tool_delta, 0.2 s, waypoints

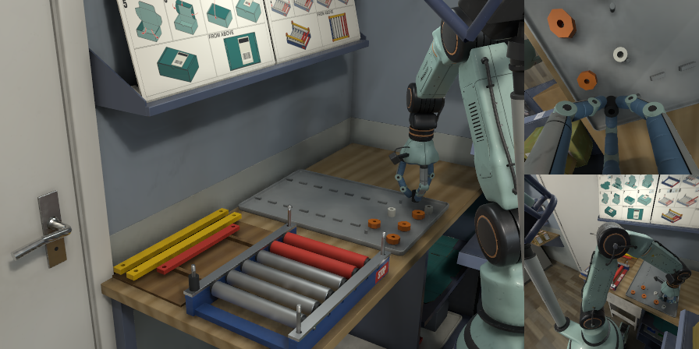R 389 625 1440, 0 100 0, -8 0 100, 15, tips 0 -17 146, 13 7 146, -13 7 146. Base. Camera 1527, 0 37 93, 100 1 0

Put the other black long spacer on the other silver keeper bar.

R530463490500500494485t500504498i493496497m506497497 B500500500
